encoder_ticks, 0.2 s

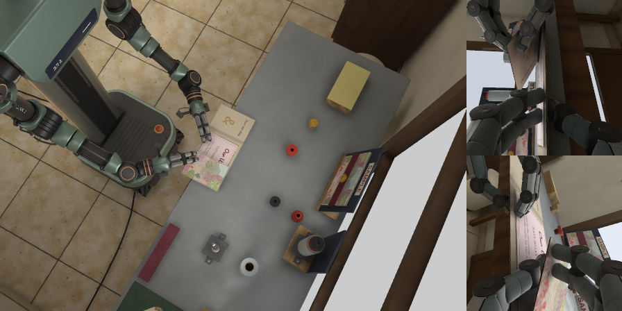R joints -7 -5 73 98 -45 -100, 497 -33 792, 69 71 -14, 30 -11 95, 0, tips 0 -1 144, 12 14 144, -12 14 146. L joints -4 -2 60 114 -49 -131, 496 57 764, 72 -69 -8, -6 6 -100, 0, tips 0 7 145, 12 -6 146, -12 -7 146. Torso joints 754. Base. Camera 814 -322 2189, -13 25 -96, 87 49 1
1964,1991,2878,3163,1535,915,0,0,-1,144,12,14,144,-12,14,146,2006,2024,2735,3342,1493,555,0,0,7,145,12,-6,146,-12,-7,146,754,0,0,2048

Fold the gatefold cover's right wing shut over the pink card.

1963,1997,2884,3149,1535,937,0,0,9,138,12,9,142,-12,4,143,2004,2028,2738,3343,1494,557,0,0,-13,134,12,11,137,-12,7,139,754,0,0,2048
